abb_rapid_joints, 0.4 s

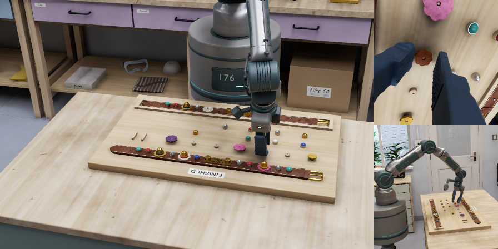R joints -9 55 82 6 58 -76, 597 107 54, -27 5 -96, -95 15 28, 28. Torso joints 264. Camera 1890 63 888, -85 -11 -51, -11 99 -3
MoveAbsJ [-8.6,54.7,82.3,5.8,58.2,-75.8], vmax, fine, tool0;
g_MoveTo 28.5;
Set_torso [263.7];

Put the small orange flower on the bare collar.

MoveAbsJ [-8.5,56.0,81.9,5.6,57.4,-76.3], vmax, fine, tool0;
